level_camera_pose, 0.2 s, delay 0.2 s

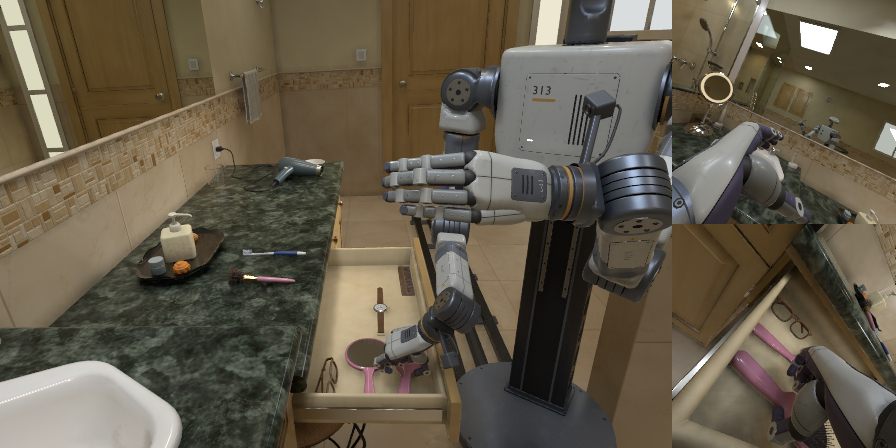R 112 694 745, 4 98 20, -99 1 15, 29, tips 16 16 109, 16 77 108, 7 44 74, -10 40 65, -22 39 59. L 96 163 497, -73 26 63, 67 42 61, 96, tips 15 12 123, 21 -106 124, 4 -106 125, -13 -107 122, -28 -104 102. Base. Camera 713, -2 39 92, 100 5 0
R528674436504598520401501515029t500500500i500500500m500500500r500500500l500500500 L524541374427526563567542561096t500500500i500500500m500500500r500500500l500500500 B500500500

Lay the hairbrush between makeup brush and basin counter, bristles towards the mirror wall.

R528674436506598520403501525021t501508496i501493499m500500499r500501499l501500499
